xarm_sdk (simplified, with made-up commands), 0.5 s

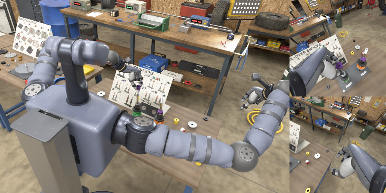R 500 -562 1122, 1 39 -92, 100 -1 1, 28, tips 15 17 124, 16 76 125, 7 43 74, -10 40 66, -21 39 60. L 485 -29 1063, -12 -38 -92, -95 32 0, 12, tips 14 -29 124, 15 -66 125, 6 -45 62, -10 -43 56, -22 -42 51. Base. Camera -372 -400 1687, 75 29 -60, 39 -92 5
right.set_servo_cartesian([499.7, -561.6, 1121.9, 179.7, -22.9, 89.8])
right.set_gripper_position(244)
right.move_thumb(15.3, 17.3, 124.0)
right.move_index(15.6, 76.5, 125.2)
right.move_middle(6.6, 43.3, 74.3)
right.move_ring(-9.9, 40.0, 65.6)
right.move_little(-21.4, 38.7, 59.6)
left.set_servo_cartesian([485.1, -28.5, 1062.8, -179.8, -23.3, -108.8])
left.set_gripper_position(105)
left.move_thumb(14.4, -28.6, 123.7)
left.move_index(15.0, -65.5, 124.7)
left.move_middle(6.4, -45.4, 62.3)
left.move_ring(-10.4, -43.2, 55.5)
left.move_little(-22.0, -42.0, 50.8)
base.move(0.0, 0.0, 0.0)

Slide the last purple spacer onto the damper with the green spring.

right.set_servo_cartesian([499.6, -561.7, 1121.8, 179.7, -22.9, 89.8])
right.set_gripper_position(246)
right.move_thumb(15.4, 17.1, 124.0)
right.move_middle(6.6, 43.3, 73.7)
right.move_ring(-9.9, 39.9, 65.6)
right.move_little(-21.2, 38.7, 59.6)
left.set_servo_cartesian([485.3, -28.2, 1009.7, -179.8, -23.2, -108.8])
left.set_gripper_position(0)
left.move_thumb(15.8, -40.1, 120.5)
left.move_index(16.8, -53.6, 121.6)
left.move_middle(6.4, -45.0, 62.8)
left.move_ring(-10.2, -42.6, 55.7)
left.move_little(-21.6, -42.0, 50.9)
base.move(0.1, 0.0, 0.0)
